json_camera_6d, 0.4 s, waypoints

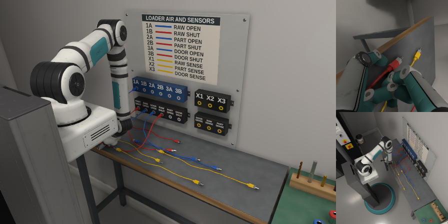R -345 161 1339, -55 42 72, 36 -66 66, 29, tips 0 -27 144, -14 4 120, 15 22 108, -8 11 147, 20 7 92. Base. Camera 1646, -4 -89 -46
{"arm": {"position": [-0.345, 0.161, 1.339], "rotation": [-0.752, -0.625, -0.211, 0.365, -0.661, 0.656], "gripper": 0.029, "thumb": [0.000, -0.027, 0.144], "index": [-0.014, 0.004, 0.120], "middle": [0.015, 0.022, 0.108], "ring": [-0.008, 0.011, 0.147], "little": [0.020, 0.007, 0.092]}, "base": [0.000, 0.000, 0.000]}

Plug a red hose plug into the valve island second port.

{"arm": {"position": [-0.343, 0.155, 1.334], "rotation": [-0.753, -0.623, -0.212, 0.364, -0.662, 0.655], "gripper": 0.032, "thumb": [0.000, -0.031, 0.144], "index": [-0.015, 0.005, 0.118], "middle": [0.016, 0.022, 0.108], "ring": [-0.008, 0.011, 0.147], "little": [0.020, 0.007, 0.093]}, "base": [0.000, 0.000, 0.000]}
